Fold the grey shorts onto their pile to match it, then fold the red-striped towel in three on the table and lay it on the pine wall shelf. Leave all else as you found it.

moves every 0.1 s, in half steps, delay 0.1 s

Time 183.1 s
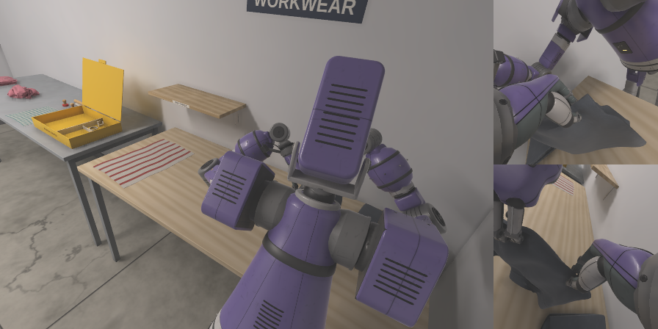C532 R596639452511599487450517585002t519533625i522551626m504549626r487548622e642627391 L561638433513598486436519574004t513462624i520443625m504443625r487445622e481638452

R558490500498490496500 L564490487496488495500
R560490499500490496500 L566490488496490495500
R558492500500490496500 L566492488495490493500
R558492500498490496500 L566492488495490493500
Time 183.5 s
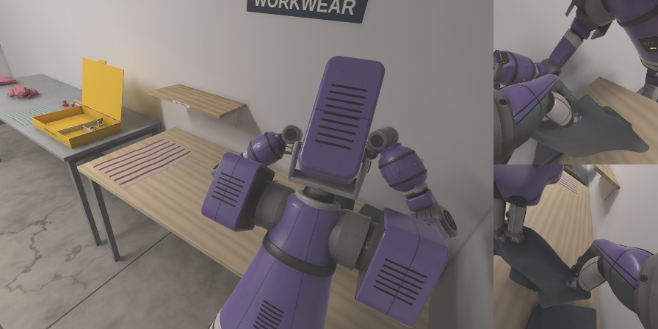C532 R609637452514598488444518581002t520533625i522551626m504549626r487548622e647625387 L575636431518597484431524569004t513462624i520443625m504443625r487445622e492640455

R558492500498490496500 L565492489495490493500
R560494499498490496500 L565494491495490493500
R560496499498490496500 L565496491495490493500
R560496499500490494500 L567496490495490493500
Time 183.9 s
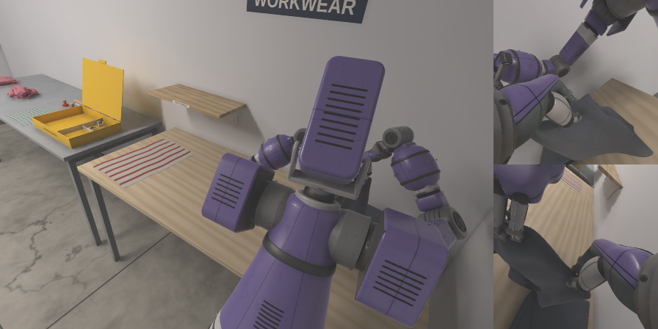C532 R621635452517598488438520576002t520533625i522551626m504549626r487548622e650623384 L589635428523596482428530563004t513462623i520443625m504443625r487445622e503641456

R558496500500492494500 L565496491495492493500
R558496500500494494500 L565496491495492493500
R560498499501494493500 L565498491496492491500
R560498499501494491500 L566498493496494491500
